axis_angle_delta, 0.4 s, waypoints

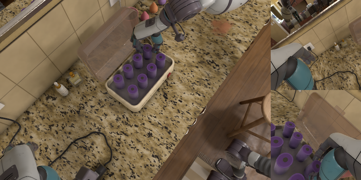R 731 -68 103, -1 0 -100, 87 50 -1, 31, tips 21 30 153, 29 82 154, 6 81 154. L 605 435 330, 0 0 -100, -100 0 0, 119, tips 21 14 152, 30 -130 154, 6 -130 154. Camera 424 309 806, 30 -27 -92, -77 -63 -7

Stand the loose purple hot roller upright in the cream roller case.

right position: 0.0 0.0 0.7; gripper: 4.1; thumb: 0.0 -0.3 0.0; index: 0.0 0.6 0.0; middle: 0.0 0.8 0.0
left position: 0.0 0.0 0.0
